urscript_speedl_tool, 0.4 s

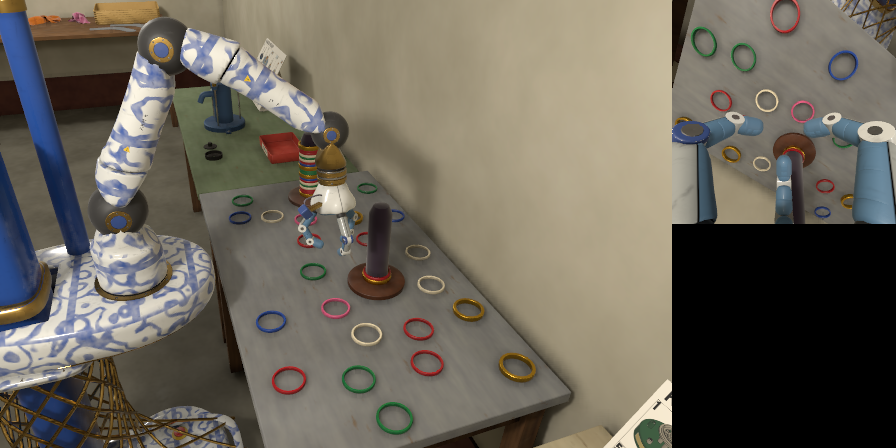R 8 615 913, 6 99 -12, -40 14 91, 48, tips 0 -33 134, 27 16 132, -27 16 132. Base. Camera 837, 1 52 85, 100 -2 0

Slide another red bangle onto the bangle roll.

speedl(in_tool([0.160, -0.091, 0.164, 0.04, -0.01, 0.00]), a=5)
rq_move(170)
set_thumb([0.000, 0.001, -0.005])
set_index([0.002, 0.000, -0.001])
set_middle([0.000, -0.001, 0.000])
set_base([0.000, 0.000, 0.000])
